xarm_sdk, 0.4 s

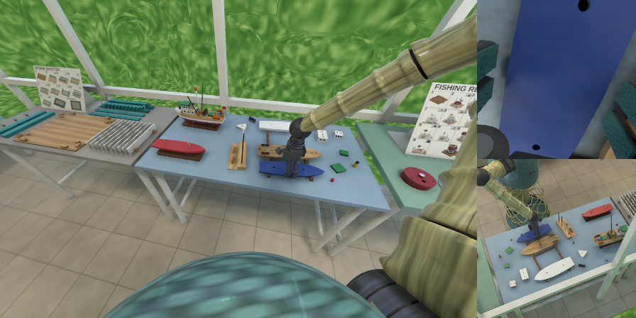R 608 -341 823, 0 -1 -100, 96 -27 0, 106. Base. Camera 130 -14 1408, 70 -12 -71, -16 -99 0
arm.set_servo_cartesian([608.3, -341.4, 823.0, -180.0, 0.3, 74.1])
arm.set_gripper_position(807)
base.move(0.0, 0.0, 0.0)

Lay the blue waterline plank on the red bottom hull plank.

arm.set_servo_cartesian([608.6, -341.3, 822.4, -180.0, 0.3, 74.1])
arm.set_gripper_position(586)
